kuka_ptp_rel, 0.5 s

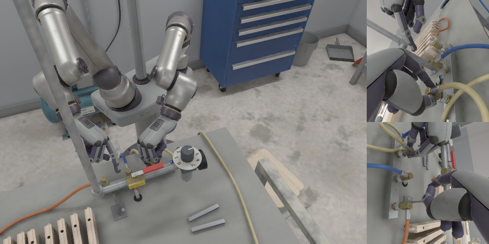R joints 26 -8 111 7 24 -79, 388 -518 1047, 27 -45 -85, 88 48 2, 0, tips 36 86 104, 29 124 133, 6 28 83, -11 24 77. L joints -53 62 53 18 32 -60, 473 -367 991, 30 -25 -92, 7 97 -24, 0, tips 15 -40 136, 24 -64 138, 5 -32 79, -11 -27 70. Camera 891 -684 1754, -46 49 -74, 72 69 2

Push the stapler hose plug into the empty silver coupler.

L: SET_thumb({thumb_x 1.2, thumb_y 0.5, thumb_z 0.8})
